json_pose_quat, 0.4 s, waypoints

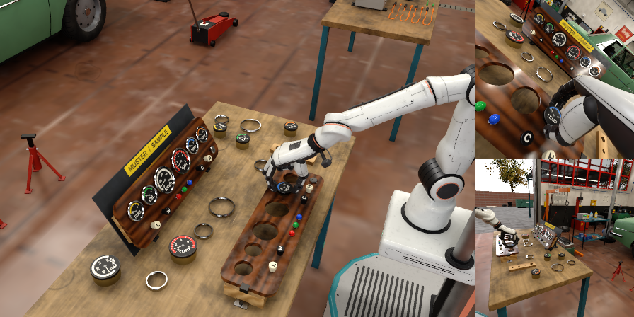R 534 208 78, 0 -1 -100, 99 16 0, 48, tips 21 32 177, 33 100 178, 9 102 177, -14 61 80, -31 59 72. Base. Camera 255 1339 1114, 29 -73 -62, -92 -39 3
{"arm": {"position": [0.534, 0.208, 0.078], "rotation": [0.002, 0.648, 0.762, -0.002], "gripper": 0.048, "thumb": [0.021, 0.032, 0.177], "index": [0.033, 0.100, 0.178], "middle": [0.009, 0.102, 0.177], "ring": [-0.014, 0.061, 0.080], "little": [-0.031, 0.059, 0.072]}, "base": [0.000, 0.000, 0.000]}

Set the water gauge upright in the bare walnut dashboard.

{"arm": {"position": [0.534, 0.207, 0.078], "rotation": [0.002, 0.648, 0.762, -0.003], "gripper": 0.053, "thumb": [0.022, 0.029, 0.177], "index": [0.033, 0.103, 0.178], "middle": [0.009, 0.105, 0.178], "ring": [-0.015, 0.061, 0.080], "little": [-0.030, 0.059, 0.073]}}
